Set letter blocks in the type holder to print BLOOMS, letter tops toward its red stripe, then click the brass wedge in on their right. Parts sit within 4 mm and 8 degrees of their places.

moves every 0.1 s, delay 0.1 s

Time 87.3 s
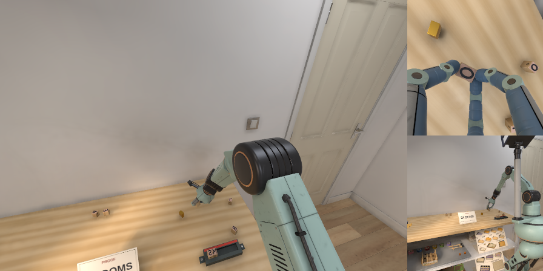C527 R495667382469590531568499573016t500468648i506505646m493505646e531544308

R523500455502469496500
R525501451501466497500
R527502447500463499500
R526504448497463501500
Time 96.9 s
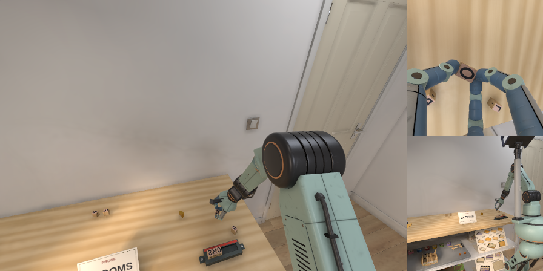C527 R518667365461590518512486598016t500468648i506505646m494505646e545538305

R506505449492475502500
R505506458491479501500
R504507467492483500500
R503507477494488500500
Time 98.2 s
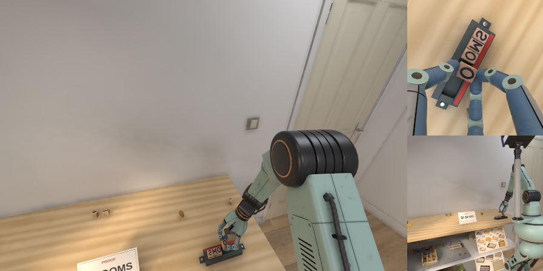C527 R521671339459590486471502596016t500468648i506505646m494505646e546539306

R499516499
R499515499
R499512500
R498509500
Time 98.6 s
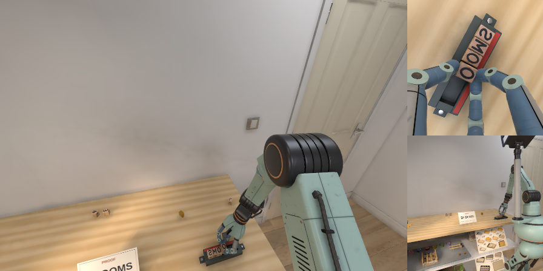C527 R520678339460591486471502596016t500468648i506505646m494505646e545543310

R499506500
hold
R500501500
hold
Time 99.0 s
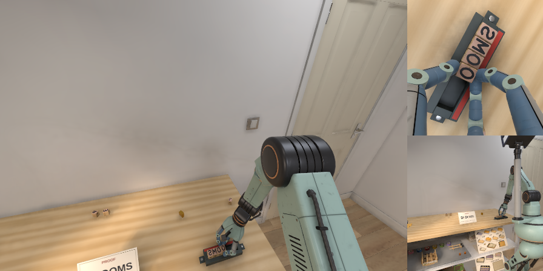C527 R520681339461591486471502596016t500468648i506505645m494505646e545544311

hold
Rt500492500i503502500m497502500
hold
hold
Rt500493500i503502500m497502500
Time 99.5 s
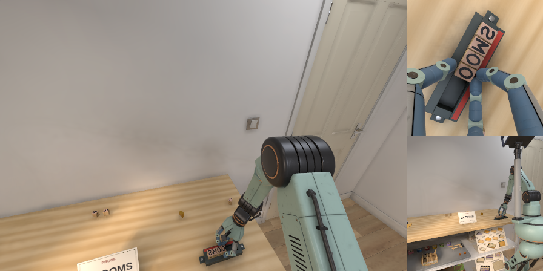C527 R520681339461591486471502596023t500461648i508506645m492506646e545545311

Rt500495499i503501501m497501501
Rt500497499
hold
Rt500501499
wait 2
R499496501
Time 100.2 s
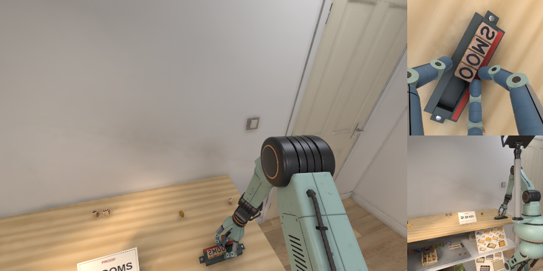C527 R520681339461591486471502596030t500457647i511507646m489507647e545545311

R500491502
R503481508501503500500
R508473517503506501500
R515477533507511501500
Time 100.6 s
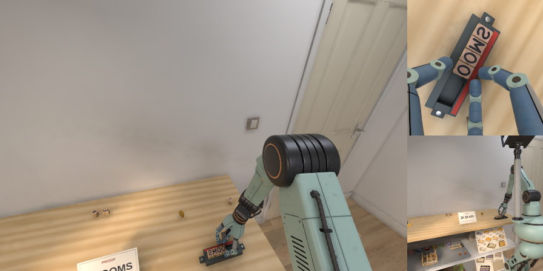C527 R520675341460591488474501596030t500457646i511507646m489507647e546540307

R521486548509516500500
R525492556507519500500
R525497557505519500500
R525500557502518501500
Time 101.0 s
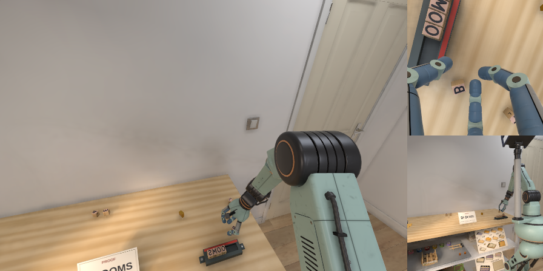C527 R529669362459591507497491600030t500457646i511507646m489507647e551542309

R525501558500518502500
R524502556497517502500
R522504552496514502500
R519506543496512503500
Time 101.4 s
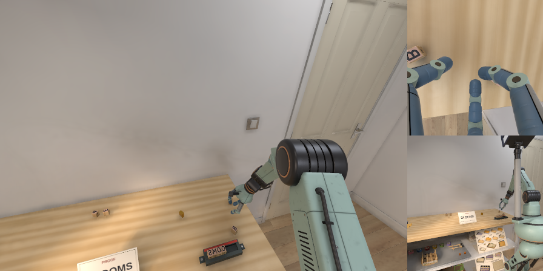C527 R539669387460590515522494597030t500457646i511507646m489507647e557553318

R514507534496510502500
R509506522497506501500
R506505513499504501500
R503503506
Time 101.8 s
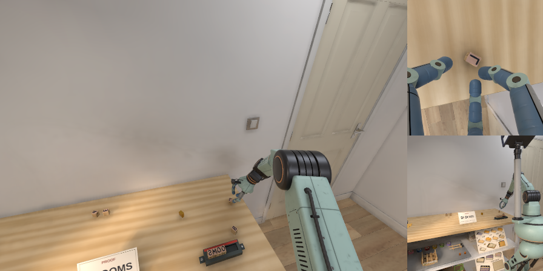C527 R545672399459590514533500594030t500457646i511507646m489507647e559561323

hold
hold
hold
hold
R496507503500499500500
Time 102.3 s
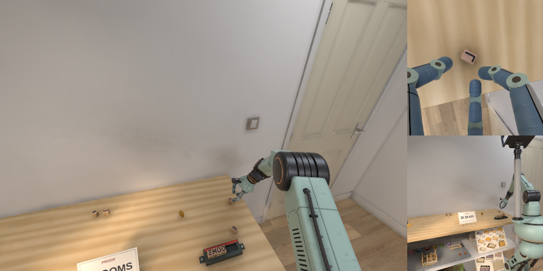C527 R545672401459590515535500594030t500457646i511507646m489507647e560563324

R492515506
R489523506500499500500
R488524505
R490518502
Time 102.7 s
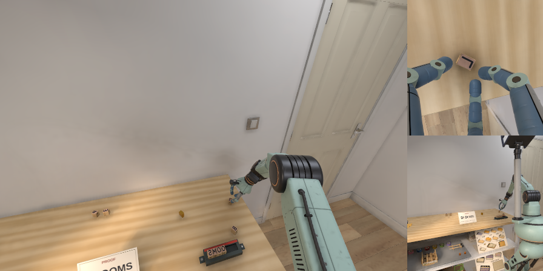C527 R542678403459590514534500594030t500457646i511507646m489507647e559568326

R495509500
hold
R500501500
hold
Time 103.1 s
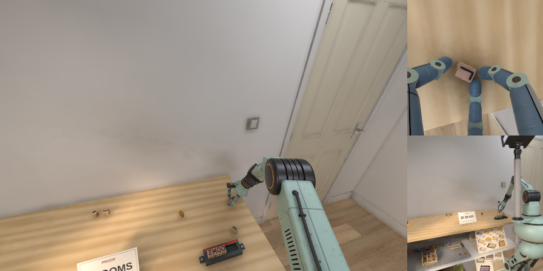C527 R540683403459590515534500594030t500457646i511507646m489507647e557571328

hold
R500500500500499500500t500507500i496497499m504497499
Rt500506501
Rt500506501m504497499
Rt500506500i496497499m505497498
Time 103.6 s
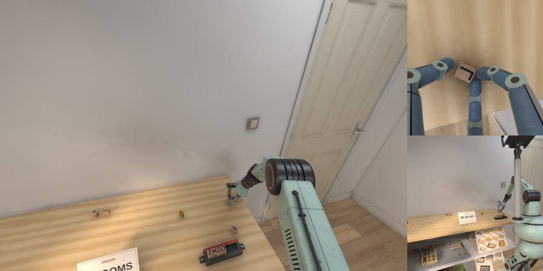C527 R540683403458590514533500594023t500462647i509505646m491505646e557571328

Rt500507500i496497499
Rt500508500i495497499m505497498
Rt500508499i495497498m505497498
Rt500510498i494496496m506496497
Rt500512497i494495496m506495496
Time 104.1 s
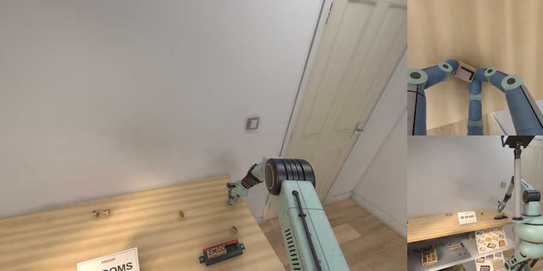C527 R540683403458590514533500594017t500466648i507504646m493504646e557571328

hold
hold
R500496500
R499489499500499499500
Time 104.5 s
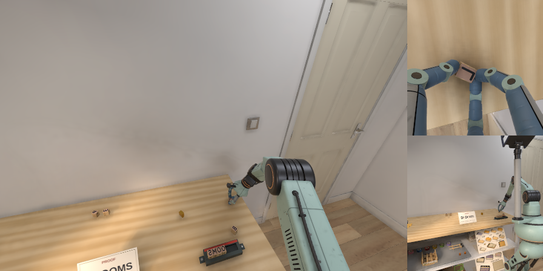C527 R540683403458590514533500594016t500467648i506505646m494505646e557571328

R497476494501490496500
R493467487502478492500
R489471480502466488500
R486480475502457486500
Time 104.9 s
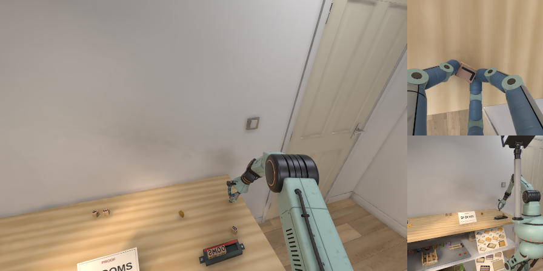C527 R538674400462592510518497598016t500467648i506505646m494505646e555564325

R485488472501453486500
R485492470501451487500
R486496468500450489500
R487498468499450490500
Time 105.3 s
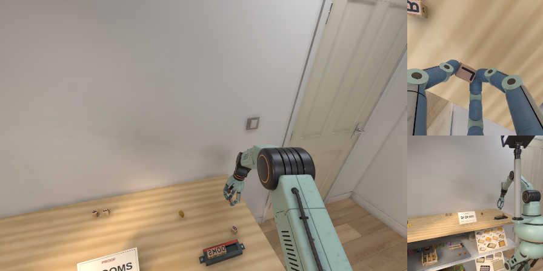C527 R533668386483598492444497583016t500468648i506505646m494505646e545556320

R487500467498451490500
R488501466498451491500
R489501465496450492500
R491501465495450493500
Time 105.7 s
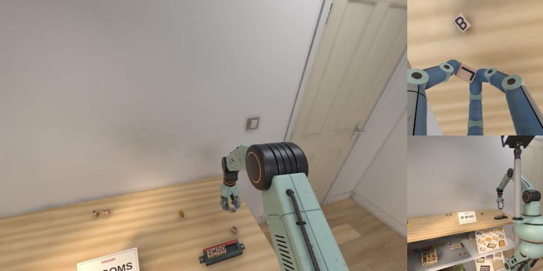C527 R529668374502599486406507532016t500468648i506505646m494505646e538551316

R492501466495451493500
R494501466494452493500
R495501465493451493500
R496502466492451494500
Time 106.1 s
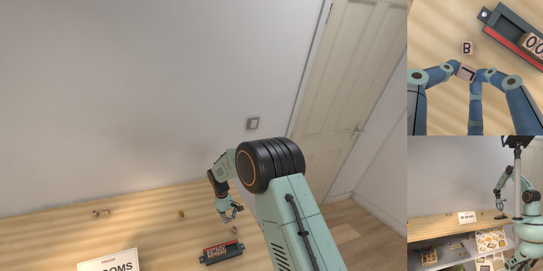C527 R526668359523597488410516459016t500468648i506505646m494505646e530545309

R497502467491451494500
R499502469491453493500
R500502470491454493500
R500503473491458494500
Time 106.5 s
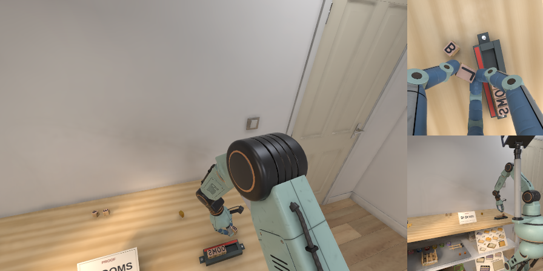C527 R526669345537593499464514408016t500468648i506505646m494505646e525539301

R500503478492465494500
R500503484494472495500
R500503489496481497500
R500503493497489499500
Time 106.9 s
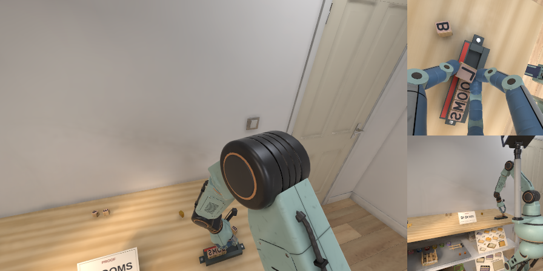C527 R526670335542590512521503402016t500468648i506505646m494505646e522536295

R500502497499495499500
hold
hold
hold
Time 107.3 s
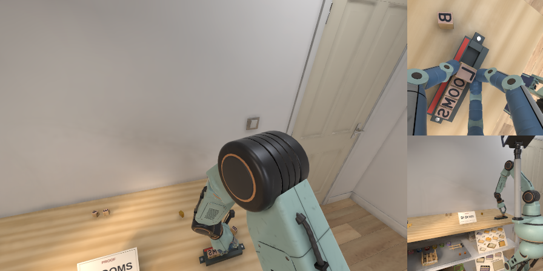C527 R526671334542590514528501404016t500468648i506505646m494505646e521536295

R500504499499500501500
R499509498
R499514498
R499516499
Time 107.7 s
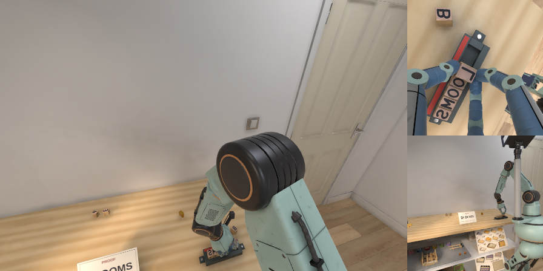C527 R526674333542590513528501404016t500468648i506505646m494505646e520538297

R499515500
R498513500
R498509499
R499505500
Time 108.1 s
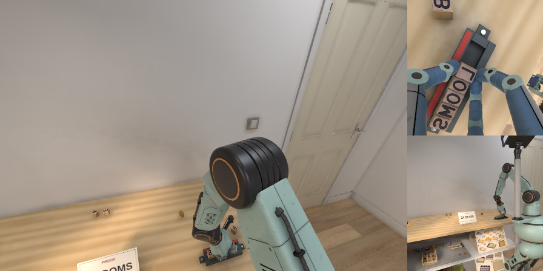C527 R525680333542590513528500404016t500468648i506505646m494505646e517542301

R500503500500499500500
hold
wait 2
Rt500492500i503502500m497502500
hold
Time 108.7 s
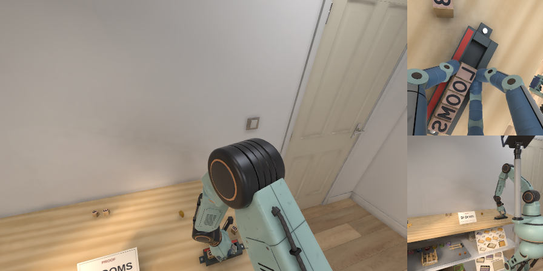C527 R525681333542590513529500404016t500467648i506505646m494505646e517542301

hold
Rt500493500i503502500m497502500
Rt500495499i503501500m497501500
Rt500497499m498500501
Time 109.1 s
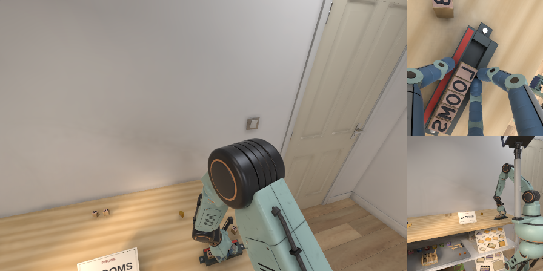C527 R525681333542590513529500404026t500459648i509507646m491507646e517542301

Ri502500501
hold
hold
R500496499
R501490499
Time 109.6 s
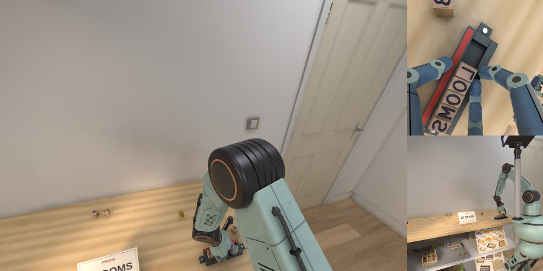C527 R525681333542590513529500404031t500456647i512507647m489507647e517542301

R503479504499496501500
R508471512498491501500
R516477526495482502500
R522489537493474504500
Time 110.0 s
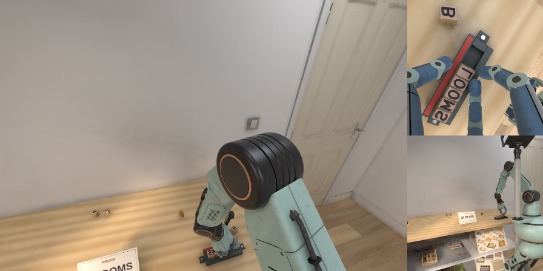C527 R526672335540591514535500406031t500456647i512507647m489507647e522536296

R521497537494475503500
R516501529495480502500
R510503519497486501500
R506504511499491501500
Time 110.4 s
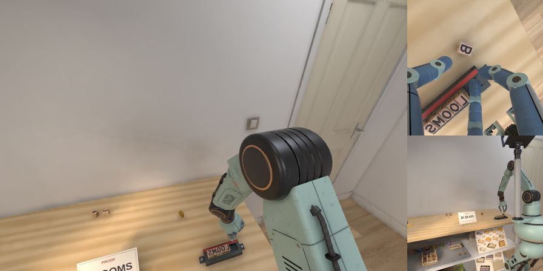C527 R534670349530594517565494424031t500456647i512507647m489507647e531535299

R502502505
hold
R500500500
hold
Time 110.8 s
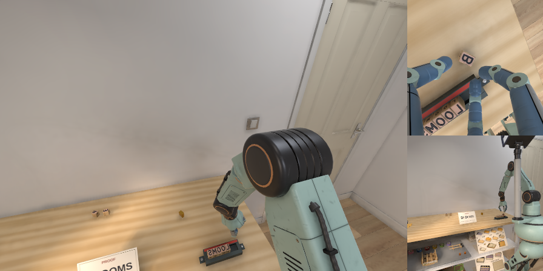C527 R536671353528594519571493429031t500456647i512507647m489507647e532536300

hold
hold
R502508501499499500500
R505517501499498500500
R507524503500498500500
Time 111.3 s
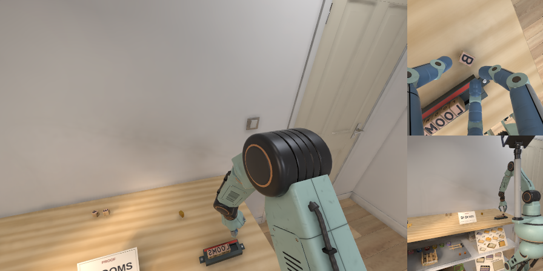C527 R536674353527594518571493430031t500456647i512507647m489507647e532538303

R507526504500498500500
R504519504
R501509504
R500503502
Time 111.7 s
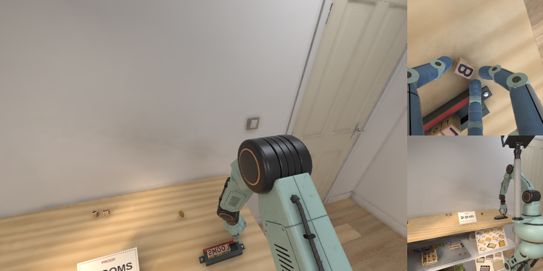C527 R538683354527595518573493432031t500456647i512507647m489507647e532544308

hold
hold
hold
Rt500508500i496497499m505497498
hold
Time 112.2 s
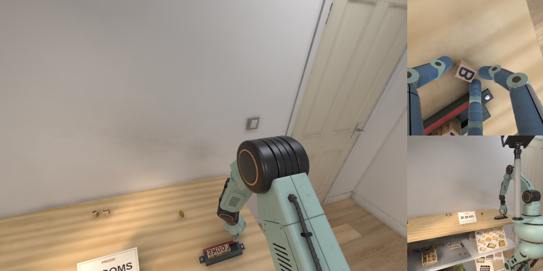C527 R538683355527594519573493432031t500456647i512507647m489507647e532544309

Rt500507500i496497499
Rt500507500i495497499m504497499
Rt500507500i495497498
Rt500507500i495497498m504497499
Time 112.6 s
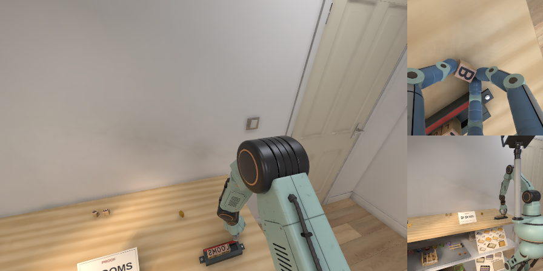C527 R538683355527594519573493432019t500465647i508505646m493504645e532544309

Rt500509499i493496496m505496498
Rt500511497m506495496
Rt500512497i494495496
Ri495494496m505494496
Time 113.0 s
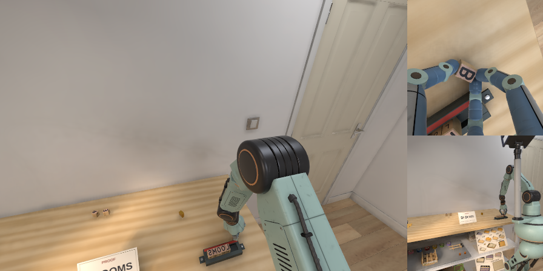C527 R538683355527594519573493432017t500467648i507505646m494504646e532544309

Rt500512497m504495497
hold
R500500500
R500496500
R500490500
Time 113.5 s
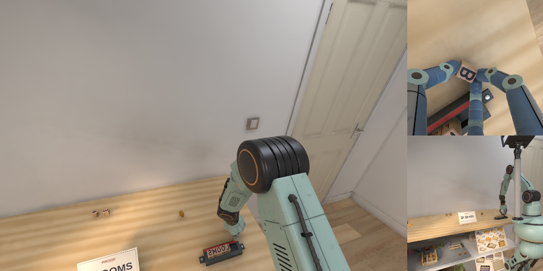C527 R538683354527594519573493432016t500468648i507505646m494505646e532544309

R499478497500502500500
R497468491500506500500
R491471477501517500500
R485480464502528500500
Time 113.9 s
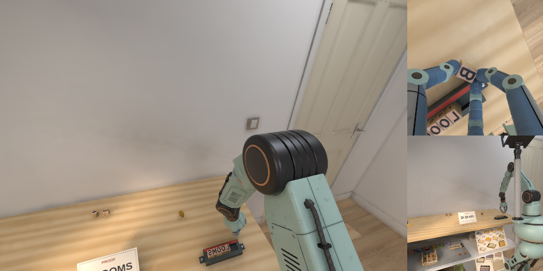C527 R537671350529594516564494423016t500468648i507505646m494505646e532536300

R484492463501530500500
R486500469501525500500
R491504479501517500500
R495504488500510500500
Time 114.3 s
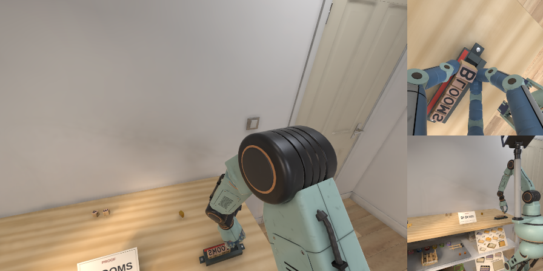C527 R532669337533594508534496406016t500468648i507505646m494505646e529533296

R498503494499505500500
hold
hold
hold
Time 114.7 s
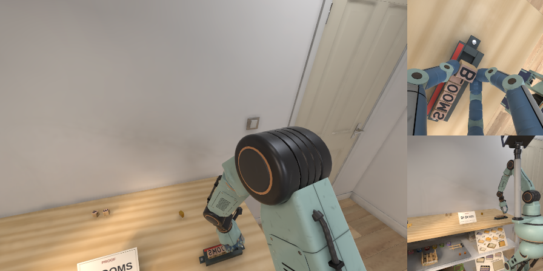C527 R531670335534594506528496404016t500468648i507505646m494505646e528534296

R499505500499500501500
R498510500498500502500
R499515500
R500517500
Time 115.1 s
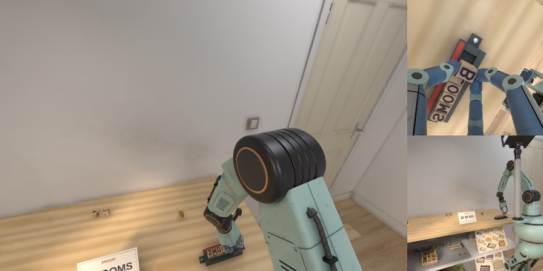C527 R530673335532595504528494404016t500468648i507505646m494505646e527535297

R499515499
R498512499
R498509499
R498506500
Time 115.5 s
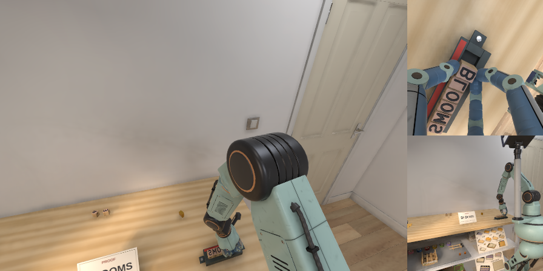C527 R530679334532595504528494404016t500468648i507505646m494505646e526539302

R499503500
hold
hold
Rt500493500i503502500m497502500
Rt500494500
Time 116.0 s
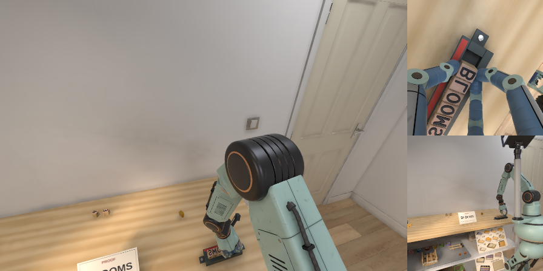C527 R530680334532595504528494404017t500467648i507505646m494505646e525541303

Rt500494499
Rt500494499i503502500m497502500
Rt500493499i503501500m496501500
Rm497500501
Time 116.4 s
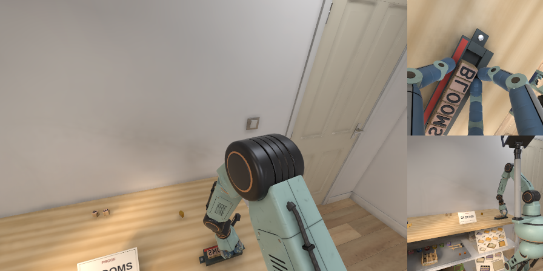C527 R530680334532595504528494404029t500458647i511508646m490507646e525541303

Rt500498500i501500501
Ri500499501
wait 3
R500497499
R500491499
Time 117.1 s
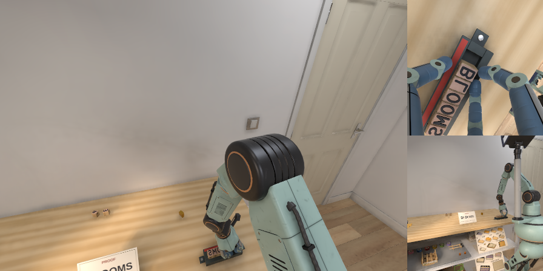C527 R530680334532595504528494404031t500456647i512507647m488507647e525540302

R496482501501499500500
R490475505503497500500
R475477514507492500500
R460484523510488500500
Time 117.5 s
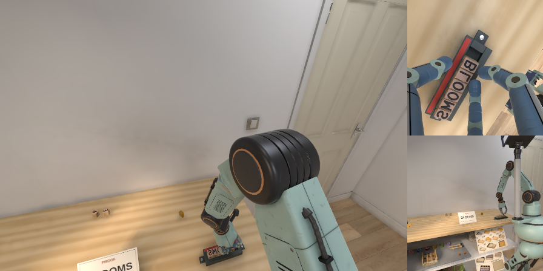C527 R526672336532594508531498405031t500456647i512507647m488507647e526536298

R453492527511487501500
R452498528509487502500
R451500529507487502500
R451500529505487501500
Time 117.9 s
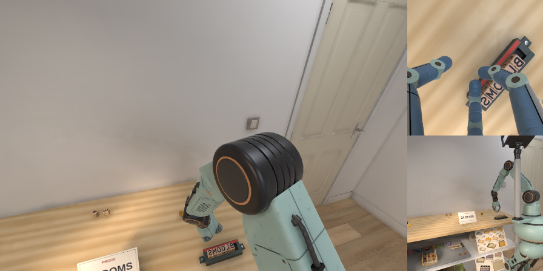C527 R503669350526592529551512415031t500456647i512507647m488507647e517538295

R451500530503487500500
R452501530501488498500
R453502529500489497500
R455503527500490496500
